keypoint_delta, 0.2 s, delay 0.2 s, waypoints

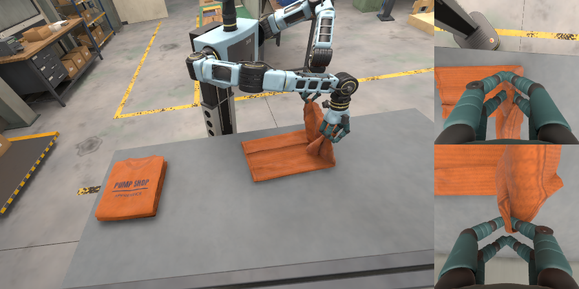R 383 620 583, 3 98 -18, 98 0 18, 0, tips 19 -9 128, 19 7 128, -19 5 128, -19 -5 127. L 361 606 849, -2 99 17, 99 0 12, 0, tips 19 3 131, 19 -6 133, -19 -5 131, -19 11 132. Base. Camera 1635, -10 71 70, 99 13 0

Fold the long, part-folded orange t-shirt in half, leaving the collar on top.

R499489501501499499501499499t500517491i500473483m500475483r500525484 L499488499499499502499499502t500475484i500538472m500534475r500463475 B500500500
